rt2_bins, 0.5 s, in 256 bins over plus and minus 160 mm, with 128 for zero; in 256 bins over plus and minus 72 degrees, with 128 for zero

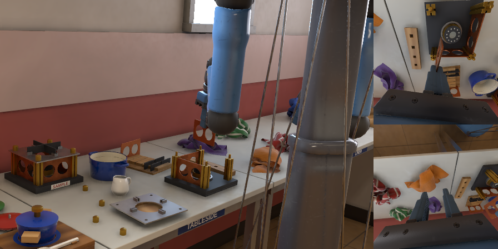R 417 -211 229, 32 28 -91, -67 74 0, 34. L 424 159 207, 17 7 -98, -38 92 1, 3. Base. Camera -1261 707 613, 94 -27 -23, -26 -96 7

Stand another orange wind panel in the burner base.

0 128 128 128 128 128 128 164 105 101 110 128 128 148 255 128 128 128
